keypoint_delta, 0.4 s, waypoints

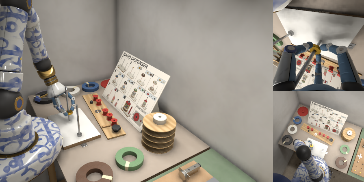R -315 609 942, 40 90 -17, -9 23 97, 28, tips 0 -26 146, 12 7 142, -22 12 145. Base. Camera 676, 2 46 89, 100 -4 0

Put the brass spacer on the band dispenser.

R500520500499504514501498487t500500500i501500500m500499500
